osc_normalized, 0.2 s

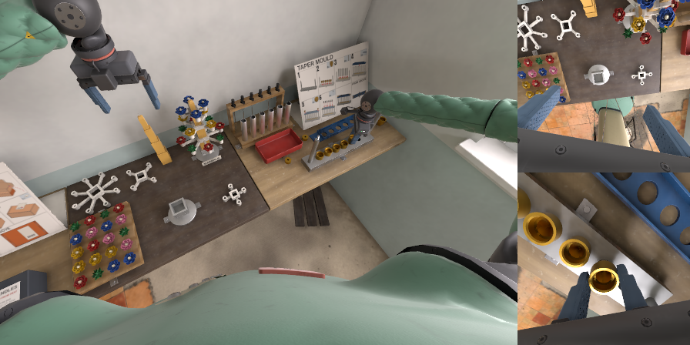R 739 -514 61, 0 0 -100, 96 -28 0, 35. L 587 250 465, 0 0 -100, 0 -100 0, 110. Base. Camera 133 -10 840, 52 -6 -85, -12 -99 0

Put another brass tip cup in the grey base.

[-0.002, 0.001, -0.030, 0.000, 0.000, 0.000, 0.55, 0.000, 0.000, 0.000, 0.000, 0.000, 0.000, -1.00, 0.000, 0.000, 0.000]
